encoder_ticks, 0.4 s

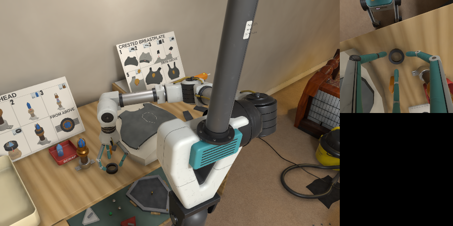R joints 70 11 -91 80 -110 82 -162, 470 100 843, 1 0 -100, 60 80 0, 66, tips 0 -39 199, 34 20 199, -34 20 200. Torso joints 440. Camera -388 365 1800, 67 -44 -60, -50 -86 7
2842,2168,1018,2954,798,2985,200,66,0,-39,199,34,20,199,-34,20,200,440

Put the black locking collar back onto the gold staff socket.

2815,2160,1017,2927,779,2971,185,65,0,-38,199,33,19,199,-33,19,200,439
